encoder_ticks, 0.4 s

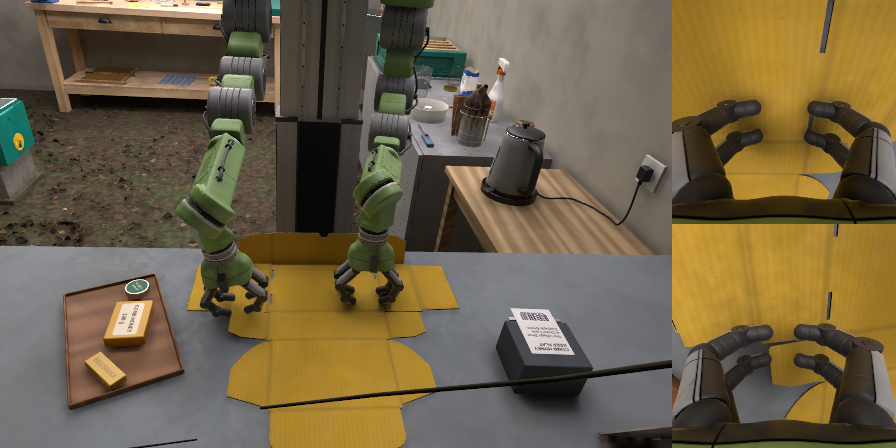R joints 2 45 25 13 46 -112 -56, 632 -181 15, -14 17 -98, 2 98 17, 20, tips 18 -18 130, 18 18 130, -18 18 131, -18 -23 134. L joints -13 14 46 35 36 -113 -40, 594 81 1, 6 0 -100, 1 100 0, 45, tips 18 31 131, 18 -30 130, -18 -31 131, -18 31 131. Torso joints 723. Base. Camera 1347 -79 674, -84 9 -54, 7 100 6
2076,2565,2336,2192,2574,771,1413,20,18,-18,130,18,18,130,-18,18,131,-18,-23,134,1901,2212,2575,2449,2462,763,1589,45,18,31,131,18,-30,130,-18,-31,131,-18,31,131,723,0,0,2048

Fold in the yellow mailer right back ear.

2057,2493,2448,2218,2612,711,1466,20,18,-18,130,18,18,130,-18,19,131,-18,-12,130,1901,2210,2544,2453,2439,808,1569,77,19,42,137,18,-51,137,-18,-31,131,-18,31,131,723,0,0,2048
